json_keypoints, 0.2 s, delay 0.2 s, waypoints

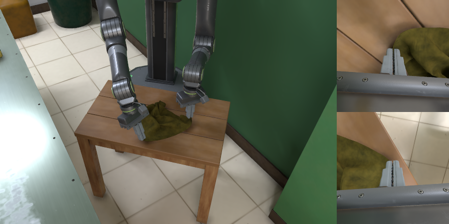R 611 82 534, 19 33 -93, 87 -49 0, 1. L 452 246 534, 4 1 -100, 60 -80 2, 2. Camera 1367 331 1443, -70 -13 -70, -20 98 1
{"right": {"points": [588.6, 42.4, 644.7, 601.6, 87.3, 533.7, 620.2, 76.8, 533.7]}, "left": {"points": [447.4, 245.0, 653.9, 458.5, 237.5, 534.2, 445.6, 254.9, 533.8]}}

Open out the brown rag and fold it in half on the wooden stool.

{"right": {"points": [603.7, -8.9, 707.8, 621.0, 35.4, 597.1, 637.8, 24.6, 597.2]}, "left": {"points": [478.6, 223.0, 722.8, 501.0, 214.2, 604.8, 493.7, 232.9, 603.7]}}
